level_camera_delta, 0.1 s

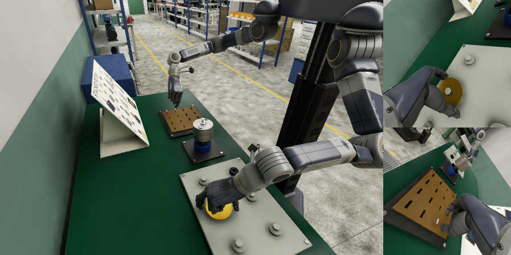R -93 504 942, -22 97 -9, 32 -1 -95, 13, tips 15 27 125, 15 67 125, 6 43 74, -10 40 66, -21 39 59. L 78 543 353, 1 100 0, 99 -1 -14, 92, tips 15 6 125, 24 -100 126, 6 -100 125, -10 -40 66, -21 -39 60. Base. Camera 564, -1 58 82, 100 1 0

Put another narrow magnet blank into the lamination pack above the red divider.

R498514506501496501499t500500500i500500500m500501500r500500499l500500500 L500500500500500500500t500500500i500500500m500500500r500500500l499500500 B500500500
